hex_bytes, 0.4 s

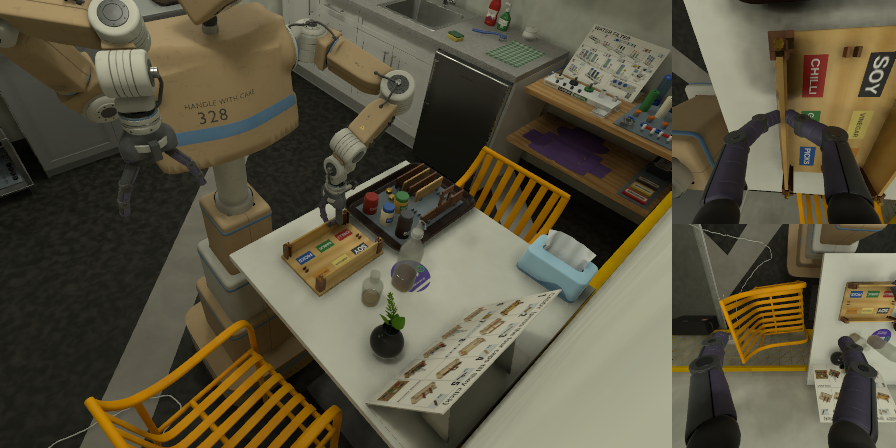R -287 541 583, 1 100 0, 78 0 62, 126, tips 0 -74 146, 0 74 147. L 37 936 913, -8 100 3, 66 8 -75, 0, tips 0 7 145, 0 -8 146. Base. Camera 1947, 5 72 69, 100 -6 0

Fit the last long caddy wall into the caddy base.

7FD7FB803800800800000800800800800800800800800800800800800F0380092A88380063E8F7800800800
